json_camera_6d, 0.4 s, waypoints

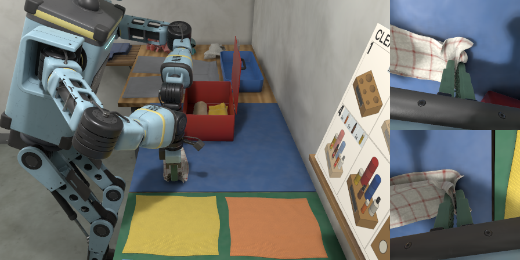R -68 151 1274, 1 85 53, 5 53 -84, 7. L -81 58 1432, -1 90 43, -8 -43 90, 4. Base. Camera 769, 0 -87 -48
{"right": {"position": [-0.068, 0.151, 1.274], "rotation": [0.999, -0.033, 0.038, 0.050, 0.533, -0.845], "gripper": 0.007}, "left": {"position": [-0.081, 0.058, 1.432], "rotation": [-0.997, 0.028, -0.078, -0.083, -0.427, 0.900], "gripper": 0.004}, "base": [0.000, 0.000, 0.000]}

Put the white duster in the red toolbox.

{"right": {"position": [-0.059, 0.012, 1.212], "rotation": [1.000, -0.023, 0.018, 0.028, 0.508, -0.861], "gripper": 0.007}, "left": {"position": [-0.069, -0.079, 1.373], "rotation": [-0.998, 0.022, -0.058, -0.062, -0.447, 0.892], "gripper": 0.000}, "base": [0.000, 0.000, 0.000]}
